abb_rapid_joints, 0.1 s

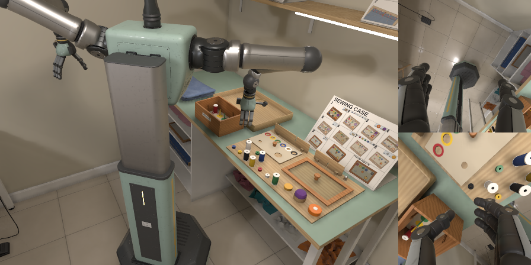R joints 96 81 -123 130 -63 -20 -53, 346 -363 148, 10 1 -100, -99 -13 -10, 36, tips 0 -28 145, 23 26 146, 0 26 146, -23 26 146. L joints 43 138 -52 135 -66 24 -101, 198 526 370, 1 0 -100, 90 -43 1, 126, tips 0 76 145, 23 -74 147, 0 -74 147, -23 -74 147. Torso joints 858. Base. Camera -934 -436 917, 80 20 -56, 26 -97 2
T_ROB_R: MoveAbsJ [96.0,80.5,-123.1,130.3,-63.3,-19.8,-52.7], vmax, fine, tool0;
T_ROB_R: g_MoveTo 36.4;
T_ROB_R: Set_thumb [0.0,-27.7,144.6];
T_ROB_R: Set_index [23.0,26.4,146.4];
T_ROB_R: Set_middle [0.0,26.4,146.3];
T_ROB_R: Set_ring [-23.0,26.4,146.4];
T_ROB_L: MoveAbsJ [43.1,138.0,-51.9,135.4,-66.3,24.1,-101.4], vmax, fine, tool0;
T_ROB_L: g_MoveTo 126.1;
T_ROB_L: Set_thumb [0.0,75.7,144.9];
T_ROB_L: Set_index [23.0,-74.1,146.5];
T_ROB_L: Set_middle [0.0,-74.1,146.5];
T_ROB_L: Set_ring [-23.0,-74.1,146.5];
Set_torso [857.9];
Set_base [0.0,0.0,0.0];

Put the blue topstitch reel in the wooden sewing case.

T_ROB_R: MoveAbsJ [95.9,90.5,-122.7,131.8,-66.4,-18.9,-64.2], vmax, fine, tool0;
T_ROB_R: Set_thumb [0.0,-27.1,144.6];
T_ROB_R: Set_index [23.0,26.9,146.4];
T_ROB_R: Set_middle [0.0,26.6,146.2];
T_ROB_R: Set_ring [-23.0,26.9,146.4];
Set_base [-0.1,0.0,0.0];
